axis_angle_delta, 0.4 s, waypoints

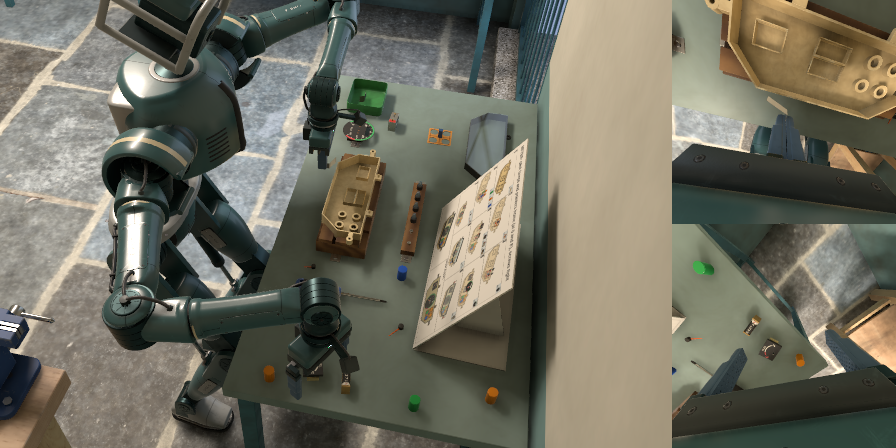R 438 -453 144, 0 1 -100, -49 -87 -1, 110. L 311 127 99, 1 -1 -100, 6 -100 1, 0. Base. Camera 579 -1102 1256, -12 66 -74, 98 21 3

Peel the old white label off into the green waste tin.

right position: 0.0 0.0 0.0
left position: 1.4 9.7 0.1; rotation: 0.07 -0.01 1.00 5.3
